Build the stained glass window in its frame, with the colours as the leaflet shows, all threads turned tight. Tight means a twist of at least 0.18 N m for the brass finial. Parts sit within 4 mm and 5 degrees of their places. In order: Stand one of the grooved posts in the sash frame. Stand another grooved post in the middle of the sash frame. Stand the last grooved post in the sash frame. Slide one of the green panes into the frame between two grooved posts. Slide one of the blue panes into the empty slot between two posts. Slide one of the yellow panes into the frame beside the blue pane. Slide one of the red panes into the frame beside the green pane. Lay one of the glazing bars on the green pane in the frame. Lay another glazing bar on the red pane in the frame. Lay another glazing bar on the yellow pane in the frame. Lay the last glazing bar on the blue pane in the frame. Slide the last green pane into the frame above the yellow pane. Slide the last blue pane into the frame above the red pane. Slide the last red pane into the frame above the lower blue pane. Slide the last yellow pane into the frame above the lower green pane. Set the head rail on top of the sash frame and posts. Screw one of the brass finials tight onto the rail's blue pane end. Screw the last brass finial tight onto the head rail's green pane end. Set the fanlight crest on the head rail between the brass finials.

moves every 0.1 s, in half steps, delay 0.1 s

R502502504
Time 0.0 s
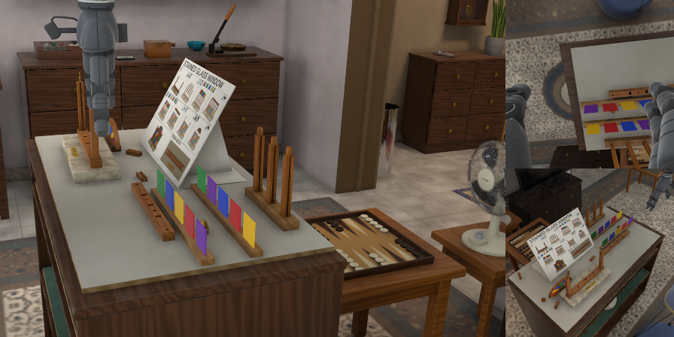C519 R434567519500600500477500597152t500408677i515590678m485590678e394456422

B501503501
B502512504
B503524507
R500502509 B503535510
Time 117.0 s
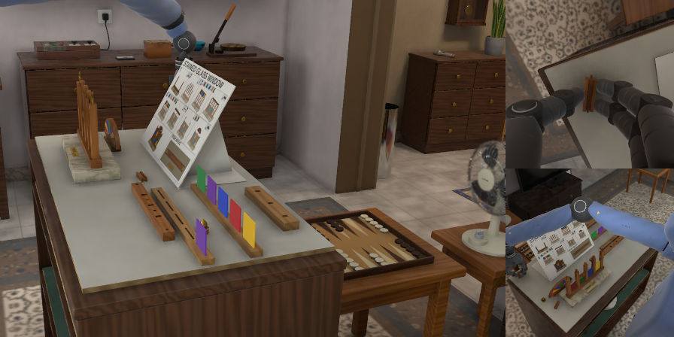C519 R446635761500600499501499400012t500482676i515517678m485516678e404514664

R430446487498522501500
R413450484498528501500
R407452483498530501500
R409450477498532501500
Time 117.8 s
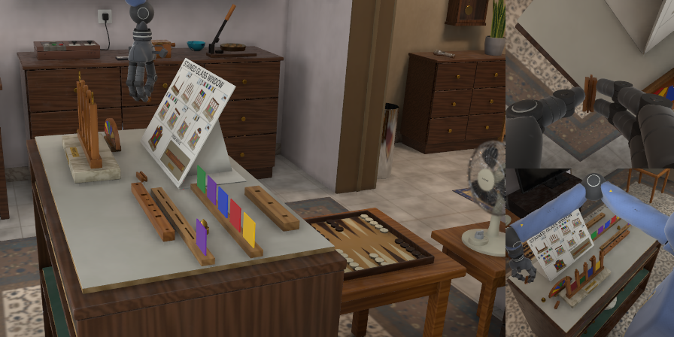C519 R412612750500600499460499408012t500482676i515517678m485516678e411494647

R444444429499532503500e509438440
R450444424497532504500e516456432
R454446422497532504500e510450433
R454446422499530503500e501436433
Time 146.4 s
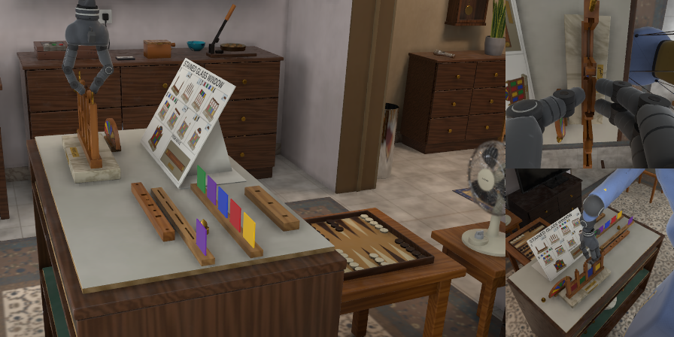C519 R391589663495600498406495468012t500482676i515516678m485517678e418465565

R498518501
R498524501
R496532502
R497538504
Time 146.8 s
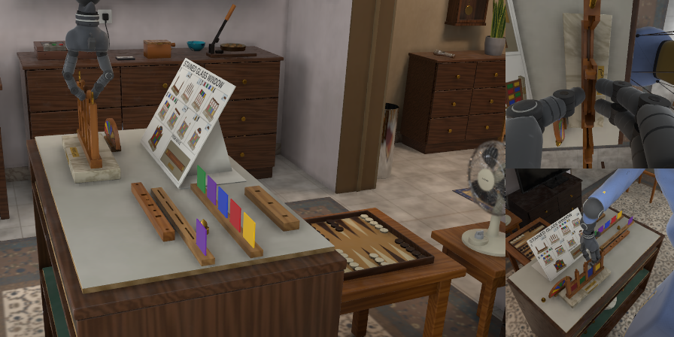C519 R391593663495600498406495468012t500482676i515516678m485517678e419467566

R496542502502498499500
R498546501
R497546499e511524508
R496536502
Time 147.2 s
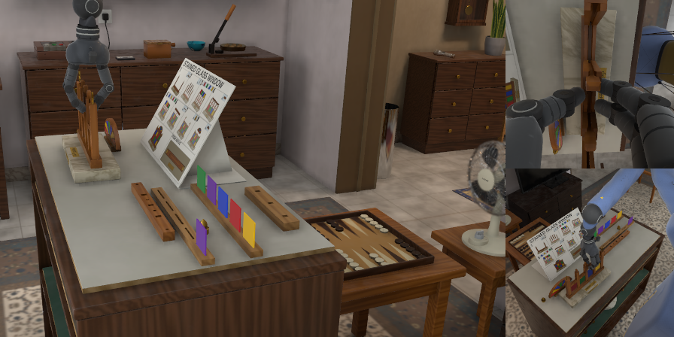C519 R391602663495600499406495467012t500482676i515516678m485517678e422474568

R496526502
R498522501
R498516501
R496510502
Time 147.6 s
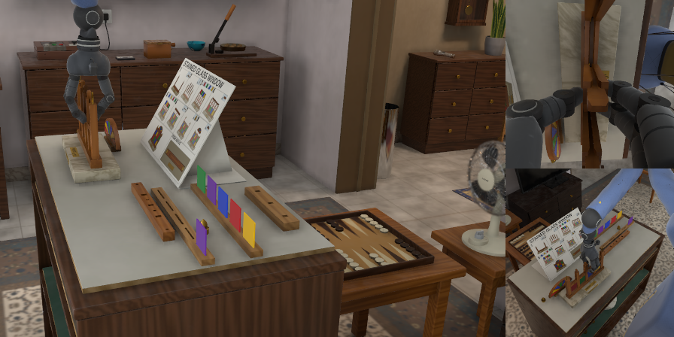C519 R391609663495600499406495467012t500482676i515516678m485517678e424477570

hold
hold
hold
Rt500503499i500497499m500497499
Rt500499500i500499500m500499500
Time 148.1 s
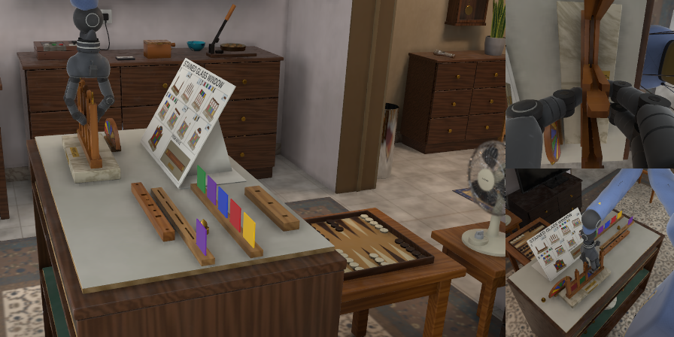C519 R391609663495600499406495467012t500483676i515516678m485517678e424478570

Rt500498500i500502500m500502500
Rt500498500i500503500m500503500
Rt500497500i500504500m500504500
Rt500498500
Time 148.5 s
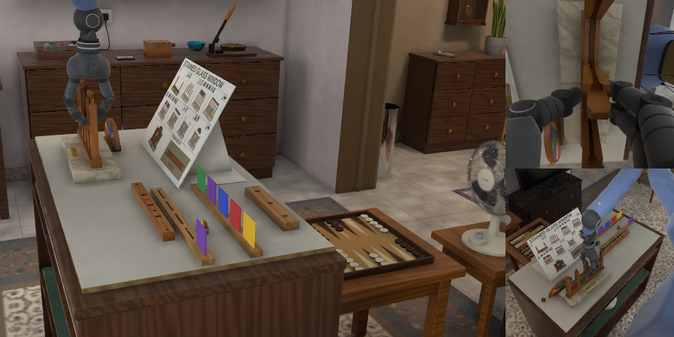C519 R391610664495600499406495467016t500480676i515518678m485519678e424478570

Rt500498500i500503500m500501500
hold
Rt500499500
Rm500501500
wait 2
R497486499
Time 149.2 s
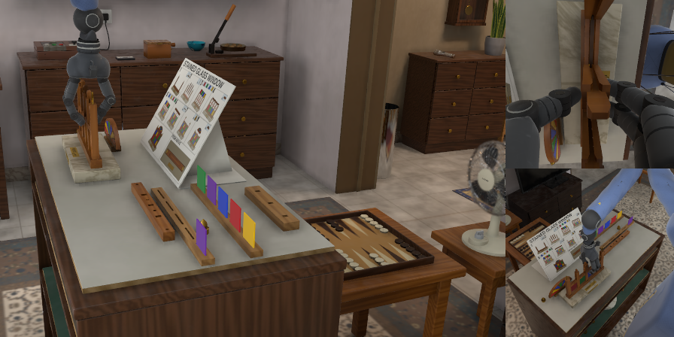C519 R391610663495600499406495467022t500477676i515522678m485522678e424478570

R497466499
R496442502e480458481
R496424502e473448480
R496408502e469442473
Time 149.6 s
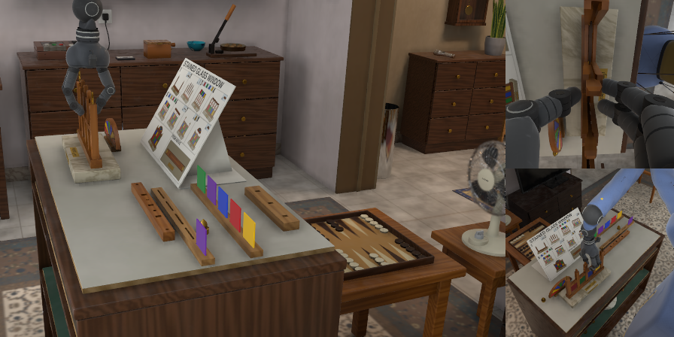C519 R391600663495600499406496467022t500477676i515522678m485522678e422473568

R502400499498500501500t500503500i500496500m500496500e466440466
R517404490t500502500i500498500m500499500e466446457
R536418478t500505499i500496499m500496499e469460446
R560454464t500501500i500499500m500499500e480484441
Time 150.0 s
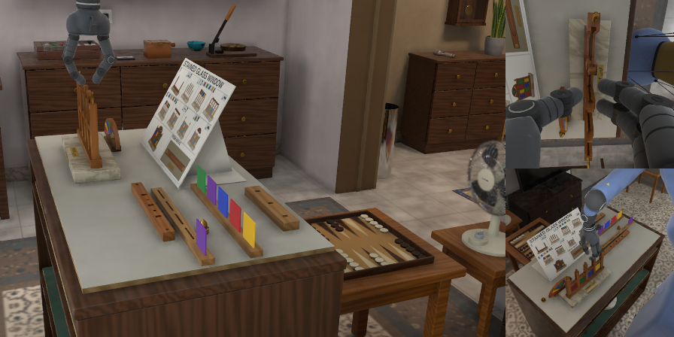C519 R394579662496600499406496467018t500479676i515520678m485520678e415460561

R578492456500498500500t500503499i500497499m500497499e491508440
R587520449t500499500i500499500m500501500e500522445
R587530449t500503499i500498499m500498499e502526453
R585534450t500499500i500500501m500501500e502526457
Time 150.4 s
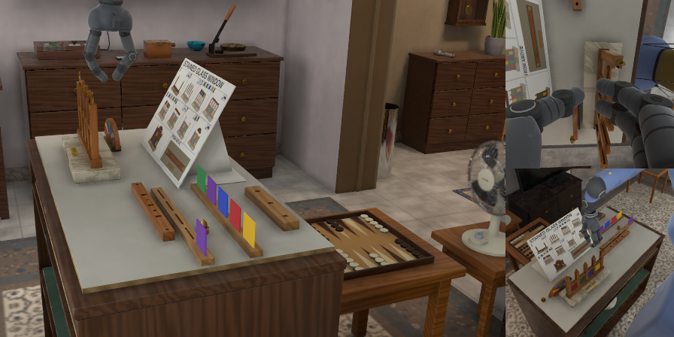C519 R412578651495600499406495466014t500481676i515517678m485519677e413461548

R583536451498498496500t500502500i500498500m500498500
R582536449t500504499i500496499m500497500
R585536450499498498500t500506498i500495498m500496499
R585534450t500497501i500502500m500501501e502524472
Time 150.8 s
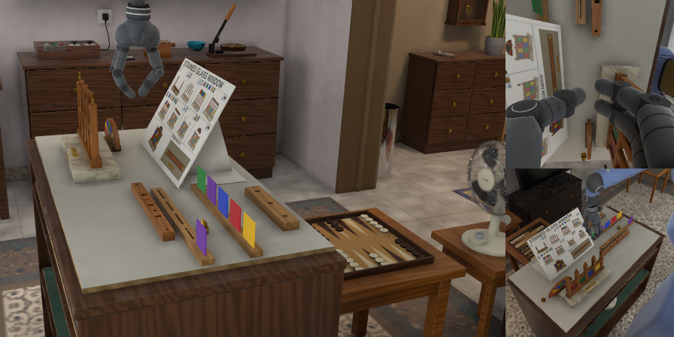C519 R431585640495600499407495465009t500484675i515515677m485516677e413467539

R585534450i500504501e502520477
R585534450498498496500e504522480
R585536450e506524484
R582538449e506526486
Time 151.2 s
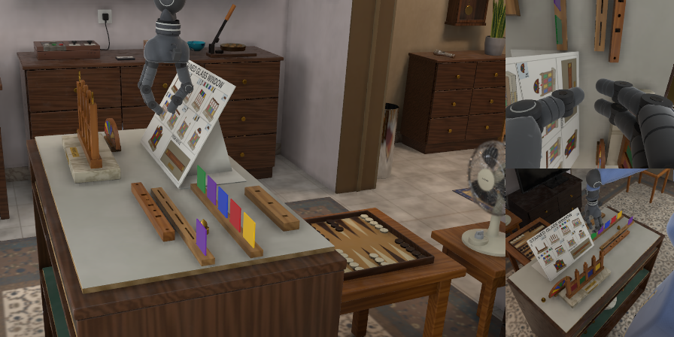C519 R450593629495600499407495463014t500481676i515517678m485518678e414472534

R581540452e508526489
R575556457e513532496
R562570463e518542500
R540578476500498496500e518542505
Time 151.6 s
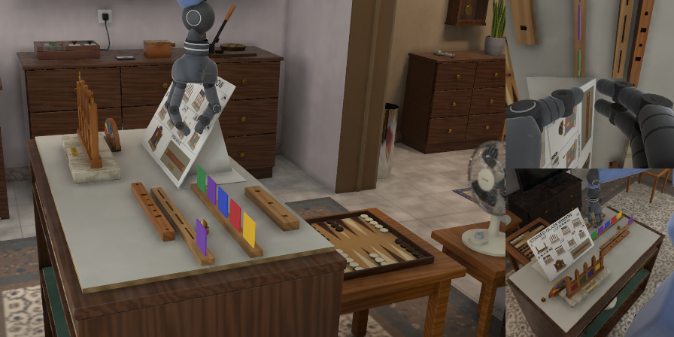C519 R468603619495600499407495463015t500481676i515518678m485518678e416478532

R523574487e519554498
R509558496e518562491
R499540498499500498500e512546492
R496520502e506522499
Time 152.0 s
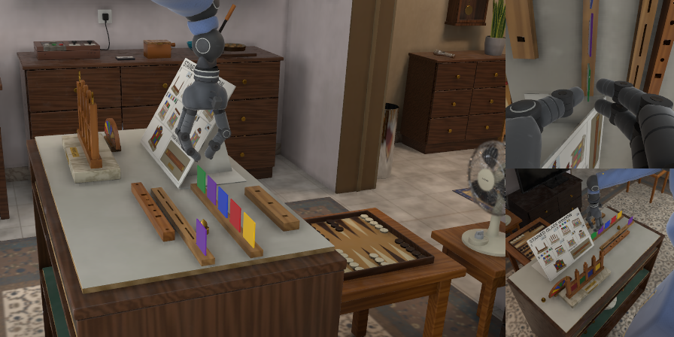C519 R473617616496600499407496463015t500481676i515518678m485518678e420489531

Re502502504
hold
R496500502
hold
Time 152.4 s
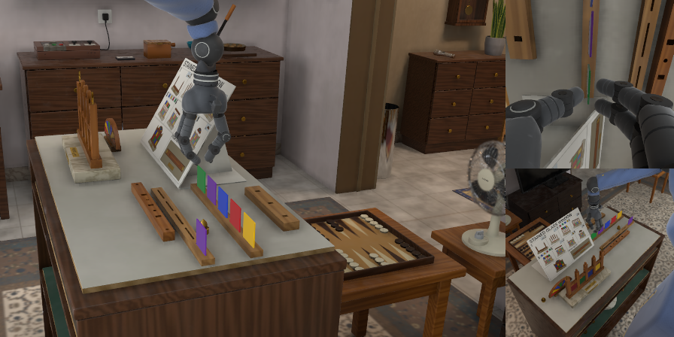C519 R472618616496600498407496462015t500481676i515518678m485518678e421491531

R498510501
R498520501
R498530501500498500500
R498534501
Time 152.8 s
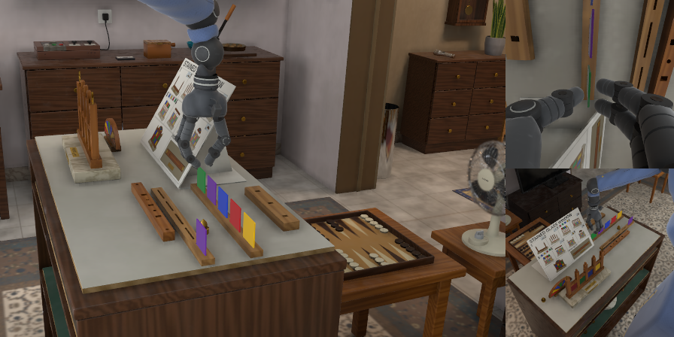C519 R472622616496600498407496462015t500481676i515518678m485518678e421493532

R498528501501498497500
R496520502
R496510502
hold
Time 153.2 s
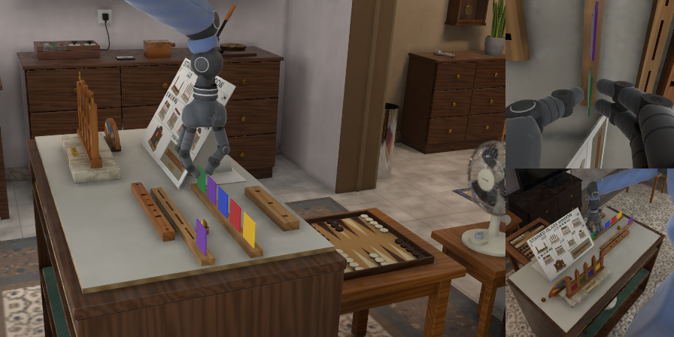C519 R472627616497600499408497461015t500481676i515518678m485518678e422496532

R498500501
Rt500504500i500496500m500495500
hold
Rt500504500i500496500m500495500
Rt500504500i500496500m500495500
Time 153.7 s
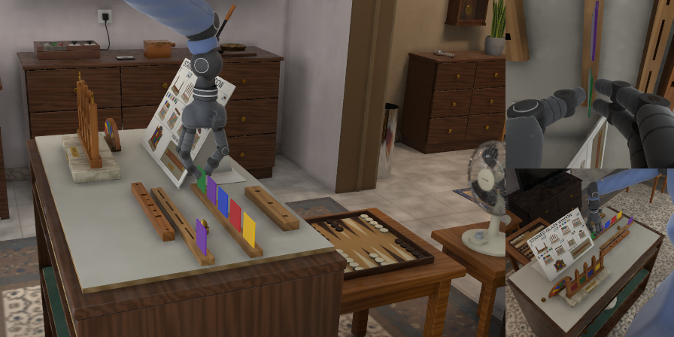C519 R473627616497600499408497461008t500484676i515515678m485514678e422496532

Rt500504500i500496500m500495500
Rt500504500i500496500m500495500
Rt500504500i500495500m500499500
Rt500501500i500499500m500498499
Rt500503498i500498499m500496498
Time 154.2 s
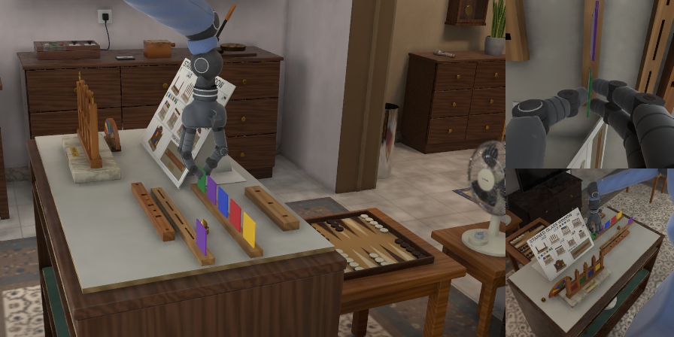C519 R473627616497600499408497461000t500488677i515510678m485510679e422496532

Rt500506497i500496498m500494498
Rt500508496i500495497m500493497
Rt500507497
Rt500507497i500495498
hold
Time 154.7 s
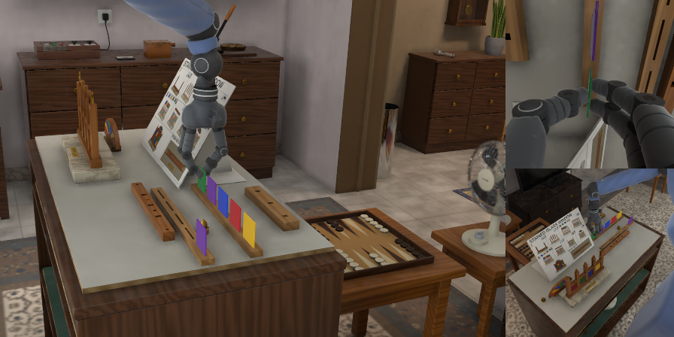C519 R473627616497600499408497461000t500488676i515510678m485509678e422496532

hold
hold
hold
R498498501
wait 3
R496484502
R496468502
R494446501
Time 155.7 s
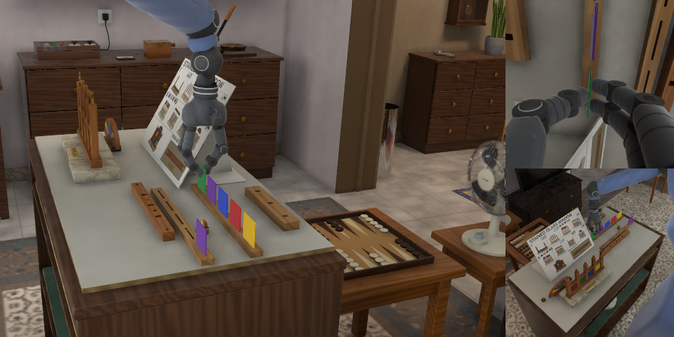C519 R473625616497600499408497461000t500488676i515510678m485509678e422496531

R488432499e486460494
R471420496
R452418492
R434424492499500503500
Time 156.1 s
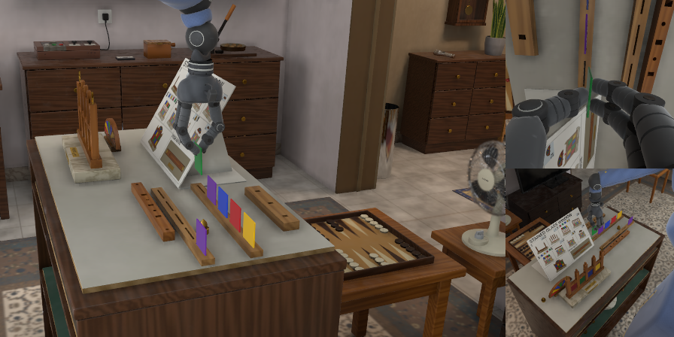C519 R468610615498600499408497461000t500488676i515510678m485509678e418488528

R424434499
R418446515
R417452531e487468502
R416456543497502504500
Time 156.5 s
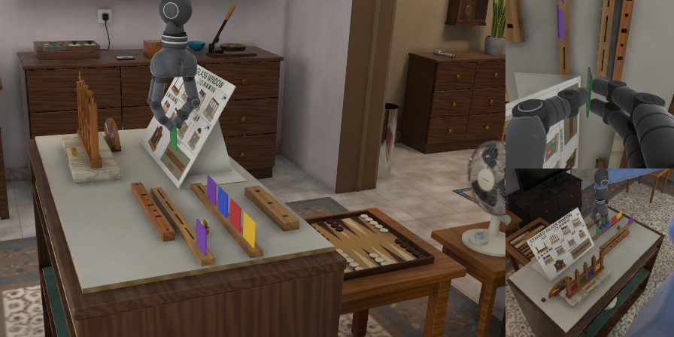C519 R452596616497600499408497461000t500488676i515510678m485509678e413481521

R417454549e494464520
R417458549e486444527
R416458547e483440528
R416458547501502502500e488456526
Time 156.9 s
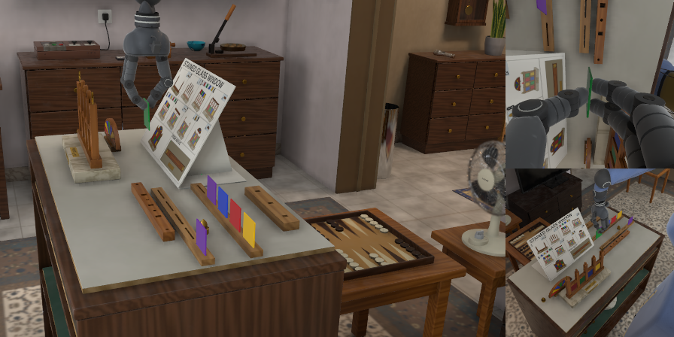C519 R435586626497600498408496462000t500488676i515510678m485509678e410471525

R417458549e492468524
R417458549e493470528
R418458551e493468532
R418456551
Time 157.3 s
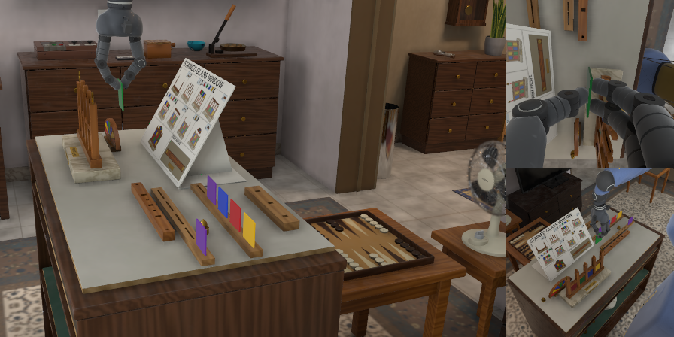C519 R417576636497600499407497463000t500488676i515510678m485509678e408462531

R417460549
R425466543501502502500
R440474536
R460496524
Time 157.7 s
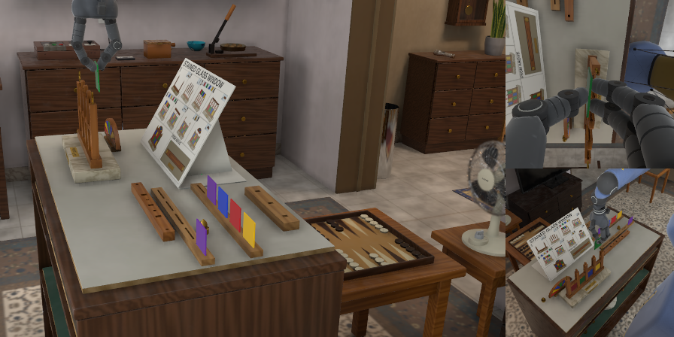C519 R401568645497600499407497463000t500488676i515510678m485509678e407455539

R478514515e504500513
R490516507
hold
hold
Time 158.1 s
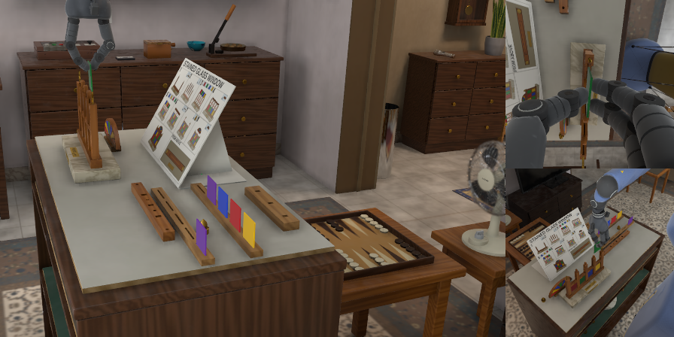C519 R397570648496600499407496464000t500488676i515510678m485509678e407454543

hold
R497506499498498501500
R497510499497496504500
R498510501499496503500
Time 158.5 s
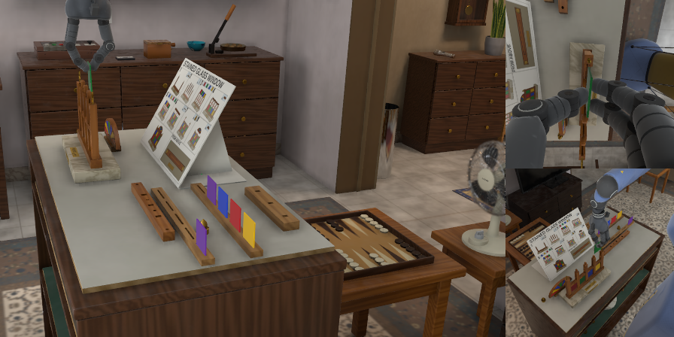C519 R397570647495600498407495463000t500488676i515510678m485509678e408454543

R498508501
R496508500
R496512500
R496516502
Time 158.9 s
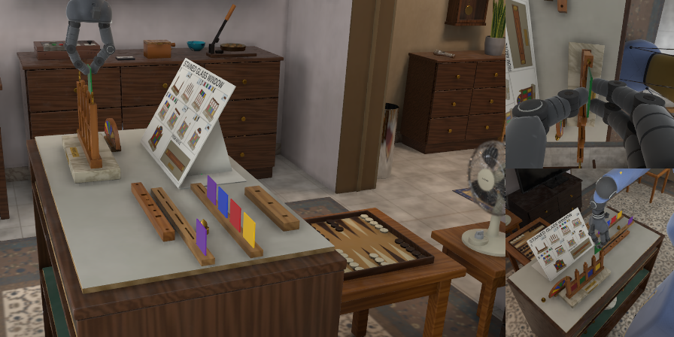C519 R397572647494600498408494461000t500488676i515510678m485509678e408456544

R497518504
R497518504
R495516504
R495516503
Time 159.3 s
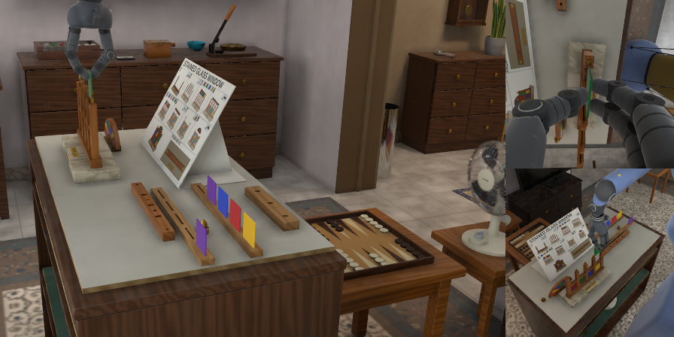C519 R397576648494600498408494461000t500488676i515510678m485509678e410458545

R496518502
R498524501
R499528498
R499532498e506514499
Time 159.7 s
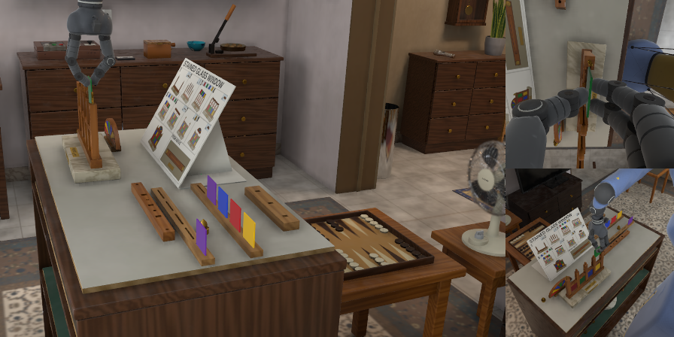C519 R397580648494600498408494461000t500488676i515510678m485509678e412460546

R497536499e507516505
R496542502e511520508
R496544502
R496536502
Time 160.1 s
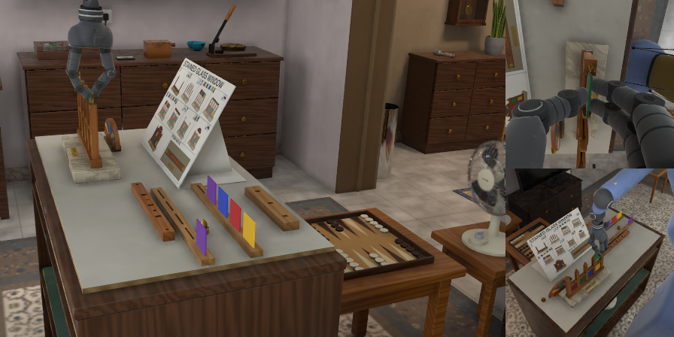C519 R397589647494600498408494461000t500488676i515510678m485509678e414464548

R496526502
R498520501
R498516501
R498510501
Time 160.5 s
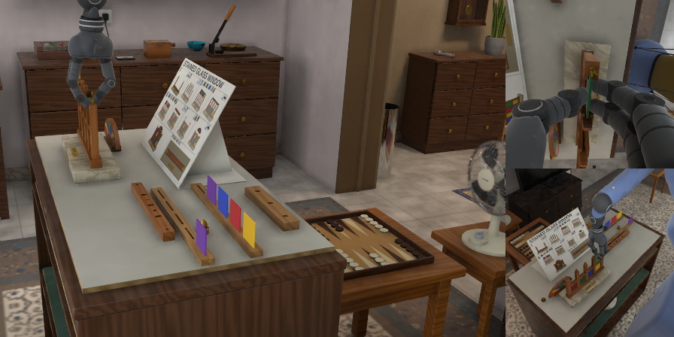C519 R397594648494600498408494461000t500488676i515510678m485509678e417468549

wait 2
Rt500504499i500497499m500497499
Rt500501500i500499500m500499500
Rt500498500i500502500m500502500
Rt500497500i500503500m500503500
Rt500496500i500504500m500504500
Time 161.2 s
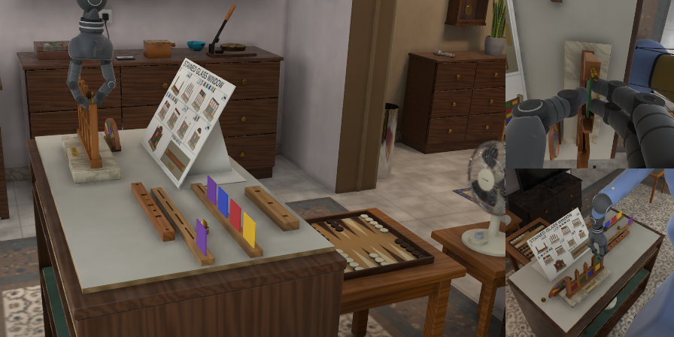C519 R397595648494600498408494461001t500487676i515511678m485510678e417468549

Rt500495500i500506500m500506500
Rt500497500i500506500m500505500
Rt500498500i500505500
Ri500502500m500502500
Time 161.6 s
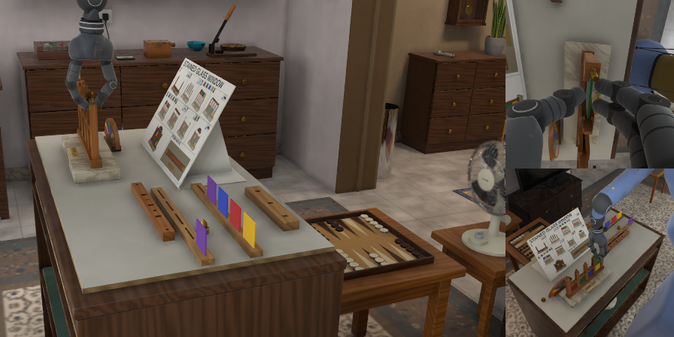C519 R397595648494600498408494461011t500482676i515516678m485515678e417469549

Ri500499500
hold
hold
R498486501
R498468501
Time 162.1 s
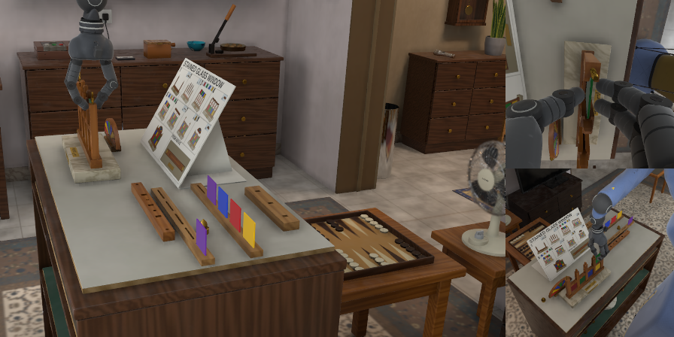C519 R397595648494600498408494461013t500482676i515517678m485517678e417468549

R497446499
R503430496t500499500i500501500m500501500e470456475
R523428482
R543438466
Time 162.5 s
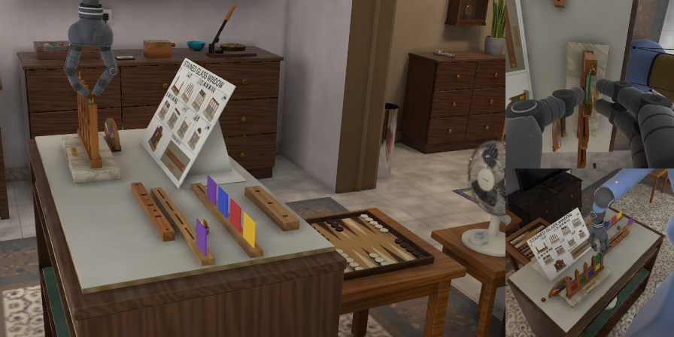C519 R398584647495600498408494461013t500481676i515517678m485517678e413462546

R562474450
R575512444e489518445
R579534442
R575538444
